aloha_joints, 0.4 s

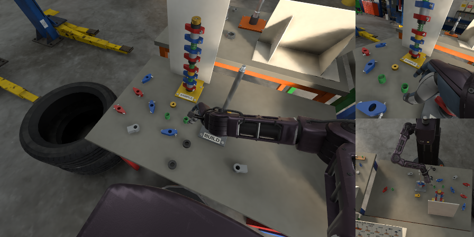R joints 75 20 -110 109 19 -52 122, 441 114 809, -7 49 -87, 99 13 -1, 31, tips 13 9 105, 13 69 106, 6 37 62, -8 33 55, -18 33 50. Torso joints 629. Base. Head 24 59. Camera 113 28 1335, 47 22 -85, 41 -91 0
[1.304, 0.344, -1.925, 1.905, 0.339, -0.915, 2.130, 0.38, 0.013, 0.009, 0.105, 0.013, 0.069, 0.106, 0.006, 0.037, 0.062, -0.008, 0.033, 0.055, -0.018, 0.033, 0.050, 0.629, 0.000, 0.000, 0.000, 0.427, 1.022]

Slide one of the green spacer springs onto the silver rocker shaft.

[1.265, 0.335, -1.956, 1.745, 0.308, -0.735, 2.080, 0.38, 0.013, 0.010, 0.105, 0.014, 0.069, 0.106, 0.006, 0.037, 0.062, -0.008, 0.033, 0.054, -0.018, 0.033, 0.050, 0.629, 0.000, 0.000, 0.000, 0.427, 1.022]
